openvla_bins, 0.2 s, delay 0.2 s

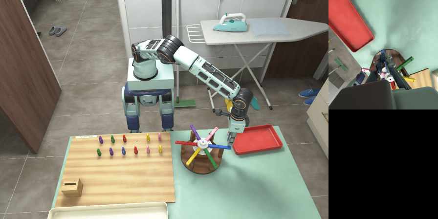R 315 147 1155, 3 67 74, -15 73 -66, 11. Base. Camera 1131, -2 -67 -74

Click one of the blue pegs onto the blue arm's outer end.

128 133 133 128 128 128 0 128 128 128
